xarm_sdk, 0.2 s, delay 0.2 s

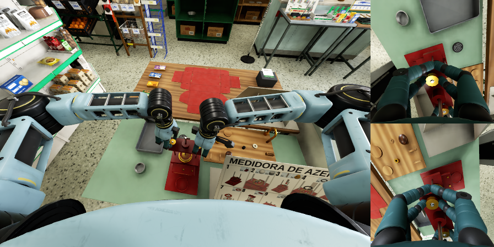R 319 -78 252, 0 0 -100, -89 46 0, 0, tips 18 -7 126, 19 3 125, -19 18 131, -19 -18 131. L 356 64 252, -1 0 -100, 88 -47 -1, 0, tips 19 8 127, 19 -3 125, -19 -18 131, -19 18 131. Base. Camera 124 -2 730, 55 -1 -84, -2 -100 0
right.set_servo_cartesian([318.9, -77.9, 251.6, -179.9, 0.3, -117.7])
right.set_gripper_position(0)
right.move_thumb(18.5, -7.5, 126.4)
right.move_index(18.6, 3.1, 124.9)
right.move_middle(-18.6, 17.9, 130.7)
right.move_ring(-18.6, -18.0, 130.7)
left.set_servo_cartesian([355.5, 63.6, 252.2, -179.6, 0.0, 62.2])
left.set_gripper_position(0)
left.move_thumb(18.6, 7.7, 126.5)
left.move_index(18.6, -3.0, 124.7)
left.move_middle(-18.6, -17.8, 130.9)
left.move_ring(-18.6, 18.0, 130.6)
base.move(0.0, 0.0, 0.0)

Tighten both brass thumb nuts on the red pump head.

right.set_servo_cartesian([308.8, -66.0, 252.2, -180.1, -0.1, -165.7])
right.move_thumb(18.5, 1.4, 121.6)
right.move_index(18.6, -10.9, 116.9)
right.move_middle(-18.6, -12.8, 114.4)
right.move_ring(-18.6, 12.8, 114.3)
left.set_servo_cartesian([365.4, 51.9, 252.5, -179.9, 0.0, 14.3])
left.move_thumb(18.6, -0.8, 122.3)
left.move_index(18.6, 10.4, 116.5)
left.move_middle(-18.6, 12.5, 114.2)
left.move_ring(-18.6, -12.1, 114.8)
base.move(-0.1, -0.2, 0.0)
